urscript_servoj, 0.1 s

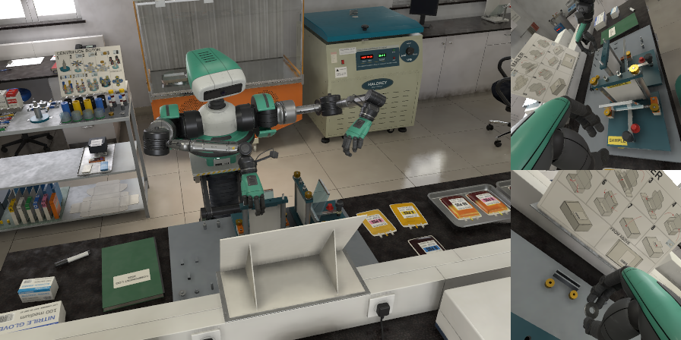R joints 114 13 -99 91 70 -77 82, 542 66 220, 0 0 -100, 100 0 0, 18, tips 15 30 124, 24 64 125, 7 63 125, -10 42 58, -21 41 52. L joints 104 94 -71 87 122 -98 -57, 386 483 314, 0 0 -100, -50 86 0, 24, tips 15 -27 124, 23 -66 126, 7 -67 125, -10 -40 66, -22 -39 59. Torso joints 240. Base. Camera 1816 -171 1187, -84 15 -52, 21 98 -4
servoj([1.9966, 0.2313, -1.7342, 1.5868, 1.2137, -1.3405, 1.4286]) # right
rq_move(206) # right
set_thumb([0.015, 0.030, 0.124]) # right
set_index([0.024, 0.064, 0.125]) # right
set_middle([0.007, 0.063, 0.125]) # right
set_ring([-0.010, 0.042, 0.058]) # right
set_little([-0.021, 0.041, 0.052]) # right
servoj([1.8215, 1.6339, -1.2405, 1.5194, 2.1270, -1.7043, -0.9897]) # left
rq_move(192) # left
set_thumb([0.015, -0.027, 0.124]) # left
set_index([0.023, -0.066, 0.126]) # left
set_middle([0.007, -0.067, 0.125]) # left
set_ring([-0.010, -0.040, 0.066]) # left
set_little([-0.022, -0.039, 0.059]) # left
set_torso([0.240])
set_base([0.000, 0.000, 0.0000])

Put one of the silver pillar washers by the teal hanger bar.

servoj([2.0424, 0.0808, -1.6900, 1.5128, 1.2727, -1.4119, 1.4765]) # right
rq_move(246) # right
set_thumb([0.016, 0.037, 0.122]) # right
set_index([0.024, 0.060, 0.124]) # right
set_middle([0.007, 0.059, 0.124]) # right
set_ring([-0.010, 0.042, 0.057]) # right
set_little([-0.021, 0.042, 0.052]) # right
servoj([1.8376, 1.6337, -1.2638, 1.5193, 2.1264, -1.6994, -0.9927]) # left
rq_move(191) # left
set_thumb([0.015, -0.028, 0.124]) # left
set_middle([0.007, -0.066, 0.125]) # left
set_little([-0.021, -0.039, 0.059]) # left
set_torso([0.241])
set_base([0.000, 0.000, 0.0001])
